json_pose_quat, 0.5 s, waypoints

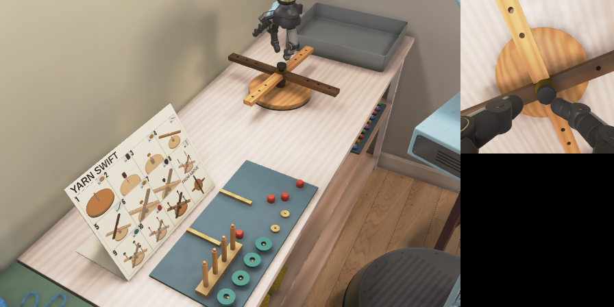R 790 -19 191, 2 -1 -100, 97 -24 2, 33, tips 0 -29 176, 30 125 156, 0 27 178, -30 124 157. Base. Camera -171 1125 1006, 55 -52 -65, -69 -73 -1
{"arm": {"position": [0.790, -0.019, 0.191], "rotation": [0.010, 0.787, 0.617, 0.006], "gripper": 0.033, "thumb": [0.000, -0.029, 0.176], "index": [0.030, 0.125, 0.156], "middle": [0.000, 0.027, 0.178], "ring": [-0.030, 0.124, 0.157]}, "base": [0.000, 0.000, 0.000]}

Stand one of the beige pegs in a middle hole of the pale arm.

{"arm": {"position": [0.723, 0.085, 0.193], "rotation": [0.009, 0.786, 0.618, 0.004], "gripper": 0.011, "thumb": [0.000, -0.022, 0.175], "index": [0.030, 0.123, 0.159], "middle": [0.000, 0.017, 0.176], "ring": [-0.030, 0.123, 0.159]}}
